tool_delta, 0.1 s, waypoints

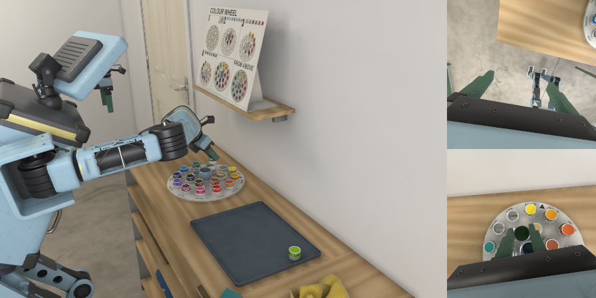R -64 617 1406, 47 81 35, 59 0 -80, 31. L -494 453 1579, 0 100 0, 44 0 -90, 110. Base. Camera 717, -1 39 92, 100 4 0

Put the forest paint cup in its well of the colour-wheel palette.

R516437530499501501470 L500500500500500500500 B500500500
